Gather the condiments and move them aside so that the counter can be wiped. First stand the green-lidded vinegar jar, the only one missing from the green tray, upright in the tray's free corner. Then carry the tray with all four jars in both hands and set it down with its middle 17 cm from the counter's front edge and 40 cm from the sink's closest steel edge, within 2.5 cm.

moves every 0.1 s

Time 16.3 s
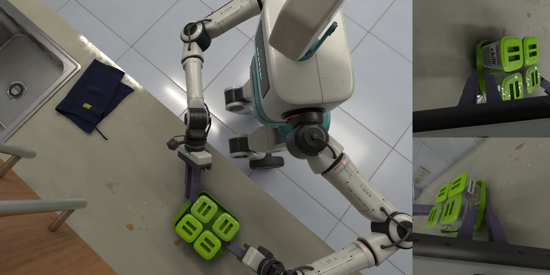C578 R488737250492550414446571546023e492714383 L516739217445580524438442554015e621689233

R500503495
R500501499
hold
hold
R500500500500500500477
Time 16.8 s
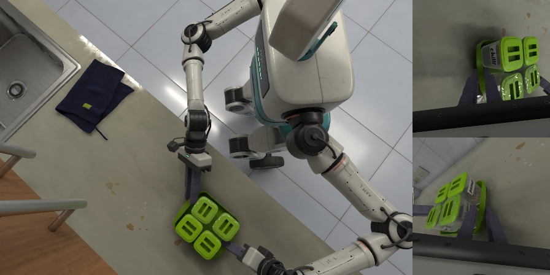C578 R488738250492550414446571546023e493715382 L516739217445580524438442554015e621689233

hold
hold
hold
hold
hold
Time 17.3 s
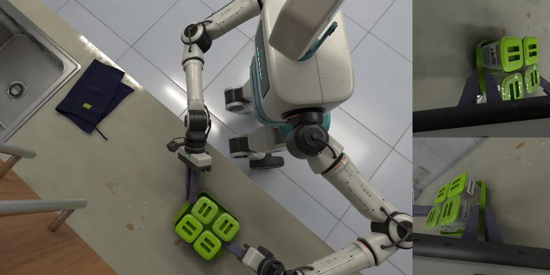C578 R488738250492550414447571546013e493715382 L516739217445580524438442554015e621689233

R500498500 L500498500
R500491500 L499491500
R498482502 L498483502
R494476507 L494477507
R488476514 L488476514
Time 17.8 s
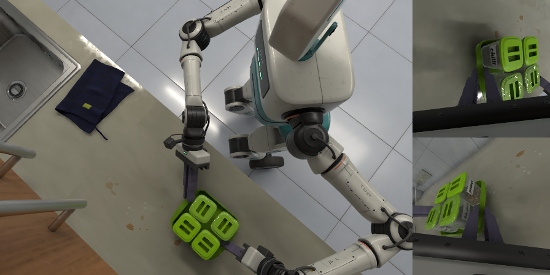C578 R486730252492550414447571547013e491711383 L514731219445580524438442554015e620687232

R480481523 L480481523e488497490
R474487530 L473487530
R469490534 L469491534
R468493536 L467493535
R468494536 L467494536
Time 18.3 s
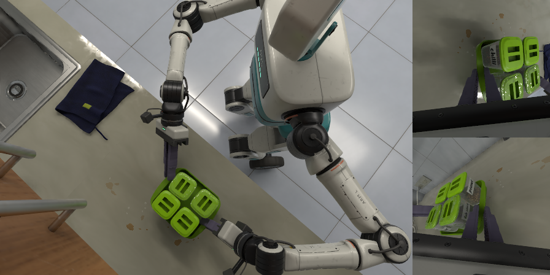C578 R472724267492550414447571546013e486709398 L500726234446581523438443554015e610684225

R467496536 L467496536e465498481
R467498536 L467498536e460503481
R467500536 L467499537
R467502537 L467501537
R467505537 L467504537
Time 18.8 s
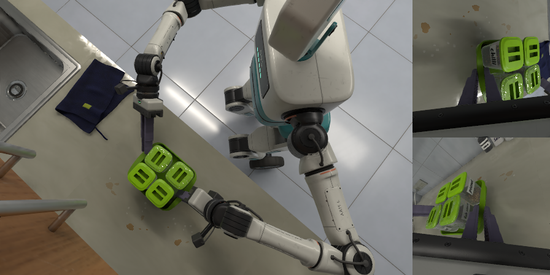C578 R453724288493550414447571546013e486709413 L481725255446581523438443554015e588684215

R467506536 L467505536
R469506534 L469505535
R473507530500501502500 L473506531
R478510525 L478509525
R485516516 L485515517
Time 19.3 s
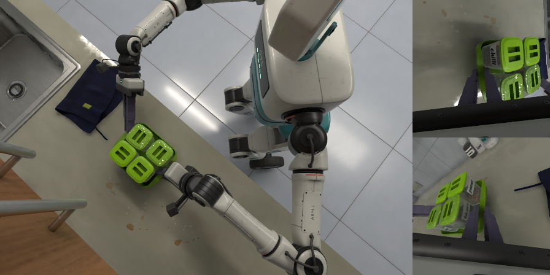C578 R437729307492550414447571546013e487712422 L464731273446581523438443554015e561688213

R491519509 L491518510
R497518503 L497517505
R500515500 L500513501
R501512499 L501510500
R501509499 L501508500
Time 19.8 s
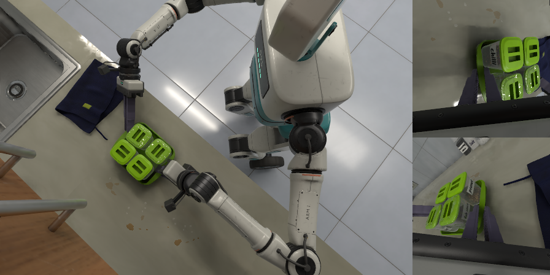C578 R435737308492550414447571546013e489716423 L462739275445580524439443554015e558690213

hold
L501501501
hold
hold
R500501500500500501510 L501502501500500500510
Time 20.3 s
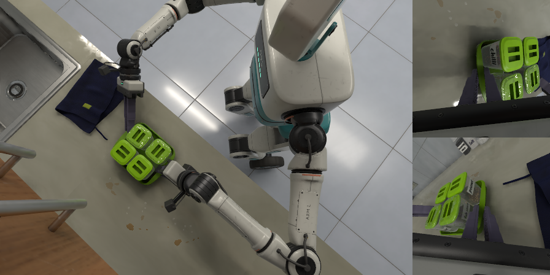C578 R435738308492550414447571546013e489716423 L462739275446580524438442554015e558690213

R500501500500500501508 L500502501500500500508
hold
hold
hold
R500500500
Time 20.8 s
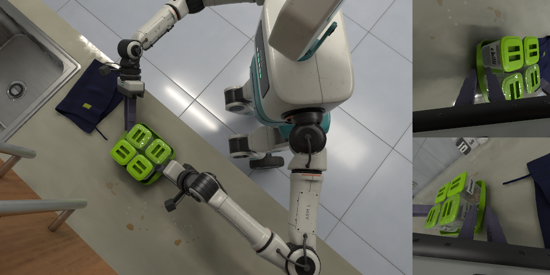C578 R435738308491550414447571546021e489717423 L462740275446580524439442554023e558690213

R500498502 L502497499
R501495509 L507491497
R501490516 L511484495
R502487520 L513479494
R503483521 L513474494
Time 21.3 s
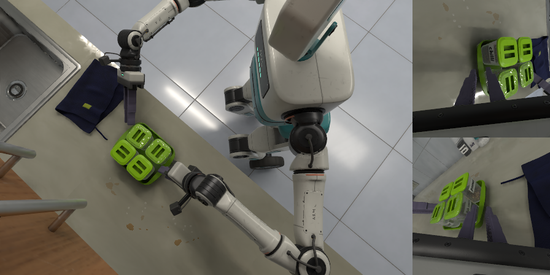C578 R436733315491550414446571546021e490716428 L467732273445580524438442554023e563688212

R502474522 L514467494
R502466522500499500540 L513460494500500499540
R502463520501499499540 L512457494500500499540
R502464516501500499540 L509459496500500500540
R502471510500500500540 L506468497500500500540
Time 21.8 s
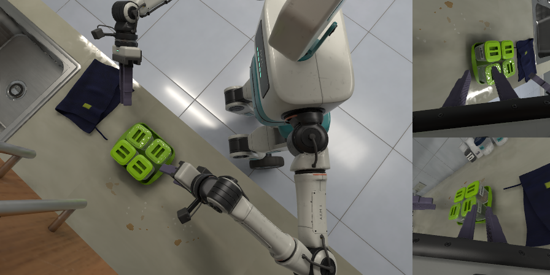C578 R437715326491550414447571547031e490707436 L474710270445580524438442554060e566685212

R501482506500500500540 L503479498500500499526
R500492503500500500535 L501491499
L500498500
hold
hold
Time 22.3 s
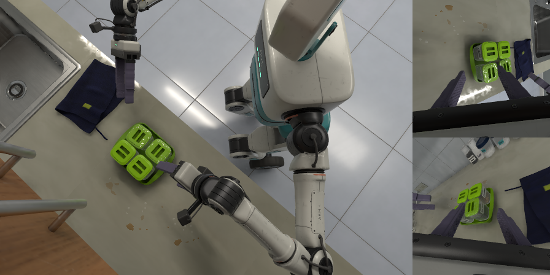C578 R437711327491550414447570547077e489705437 L474706270446581524438443554076e564685212

hold
hold
hold
hold
hold
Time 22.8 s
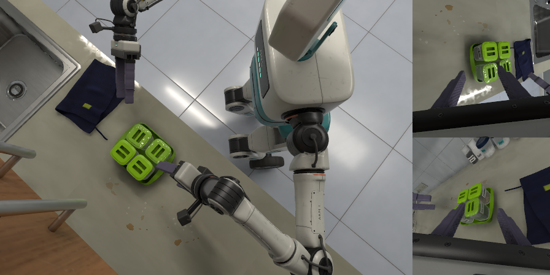C578 R437712327491550414447570547077e489705437 L474706270446581524438443554076e564685212

hold
hold
hold
hold
hold
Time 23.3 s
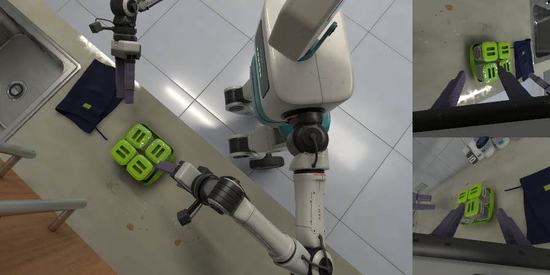C578 R437712327491550414447570547077e489705437 L474706270446581524438443554076e564685212

done
